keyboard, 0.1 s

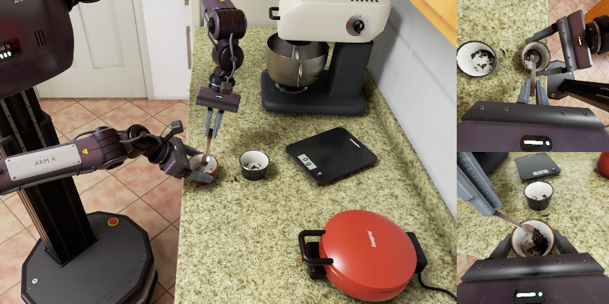R -53 727 729, 75 62 23, 29 0 -96, 83. L -35 666 800, -20 91 -36, -98 -20 5, 11. Camera 762, 1 68 74, 100 -2 0

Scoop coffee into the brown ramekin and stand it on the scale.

R> x13 L> a1 r2 s3 i3 q1 j2 x11
